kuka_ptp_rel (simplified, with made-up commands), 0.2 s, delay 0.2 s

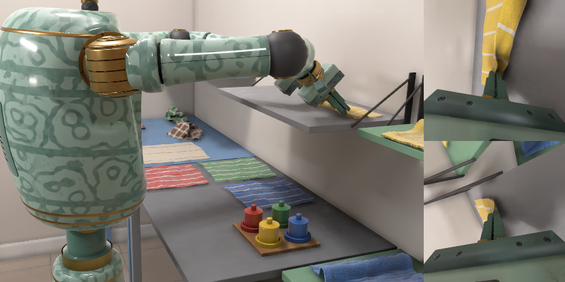R joints 99 24 -98 85 -156 84 147, 658 -134 1162, 73 -11 -68, -66 13 -74, 2. L joints 94 14 -91 71 70 -69 -12, 686 33 1164, 73 -14 -66, -66 10 -75, 2. Torso joints 424. Base. Camera -151 -1146 1408, 38 89 -26, 92 -39 1

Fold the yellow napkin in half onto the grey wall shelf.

R: PTP_REL {A1 0.10, A2 -0.06, A3 0.13, A4 -0.30, A5 0.68, A6 0.13, A7 -0.60}
R: GRIP(11.7)
L: PTP_REL {A1 0.04, A2 0.01, A3 0.01, A4 0.08, A5 0.04, A6 -0.09, A7 0.08}
L: GRIP(12.1)
